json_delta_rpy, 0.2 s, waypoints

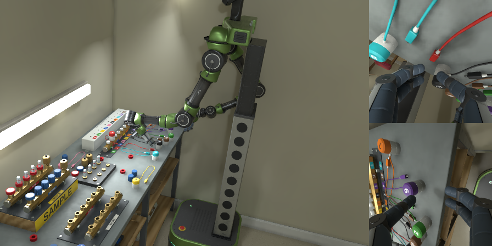R 300 -197 64, 57 0 -82, -81 -17 -56, 50, tips 0 -34 145, 12 33 147, -12 33 147. L 422 111 55, -65 -14 -75, 46 -85 -25, 20, tips 0 19 146, 12 -18 146, -12 -18 147. Base. Camera -162 2007 1119, 18 -89 -41, -96 -24 10

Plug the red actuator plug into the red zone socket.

{"right": {"position": {"x": 0.1, "y": -0.1, "z": 0.0}, "thumb": {"thumb_x": 0.0, "thumb_y": 0.5, "thumb_z": 0.3}, "index": {"index_x": 0.0, "index_y": -0.2, "index_z": 0.1}, "middle": {"middle_x": 0.0, "middle_y": -0.2, "middle_z": 0.1}}, "left": {"position": {"x": 0.2, "y": 1.2, "z": -25.3}, "rotation": {"roll": -0.1, "pitch": 0.5, "yaw": 0.5}, "grip": 0.17, "thumb": {"thumb_x": 0.0, "thumb_y": 0.3, "thumb_z": 0.1}, "index": {"index_x": 0.0, "index_y": -0.4, "index_z": 0.1}, "middle": {"middle_x": 0.0, "middle_y": -0.4, "middle_z": 0.1}}}
